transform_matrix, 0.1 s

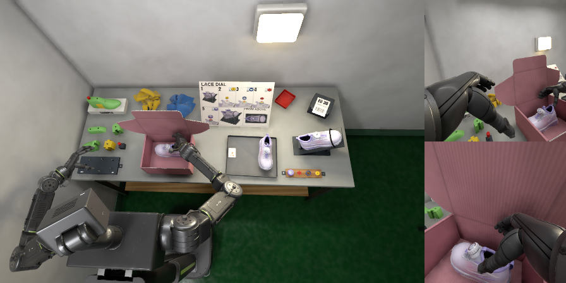R 546 -36 149, 3 60 -80, 100 0 3, 74, tips 12 -4 105, 17 83 106, 4 83 105, -10 83 102, -23 82 88. L 390 297 342, 32 -64 -69, -91 0 -42, 81, tips 13 10 103, 18 -89 104, 3 -90 105, -10 -90 102, -24 -88 86. Base. Camera 64 -358 1389, 37 8 -93, 3 -100 -7
right matrix: -0.022 0.999 0.026 0.546 0.802 0.003 0.598 -0.036 0.597 0.034 -0.801 0.149; gripper: 0.074; thumb: 0.012 -0.004 0.105; index: 0.017 0.083 0.106; middle: 0.004 0.083 0.105; ring: -0.010 0.083 0.102; little: -0.023 0.082 0.088
left matrix: -0.276 -0.906 0.321 0.390 -0.765 0.005 -0.644 0.297 0.582 -0.424 -0.694 0.342; gripper: 0.081; thumb: 0.013 0.010 0.103; index: 0.018 -0.089 0.104; middle: 0.003 -0.090 0.105; ring: -0.010 -0.090 0.102; little: -0.024 -0.088 0.086
base: 0.000 0.000 0.000

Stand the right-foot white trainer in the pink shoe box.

right matrix: 0.108 0.991 0.084 0.539 0.771 -0.137 0.622 -0.089 0.628 -0.003 -0.778 0.175; gripper: 0.077; thumb: 0.012 -0.005 0.105; index: 0.017 0.084 0.106; middle: 0.004 0.084 0.105; ring: -0.010 0.084 0.102; little: -0.023 0.082 0.089
left matrix: -0.276 -0.906 0.322 0.390 -0.766 0.005 -0.643 0.297 0.581 -0.424 -0.695 0.342; middle: 0.003 -0.089 0.105; ring: -0.011 -0.090 0.102
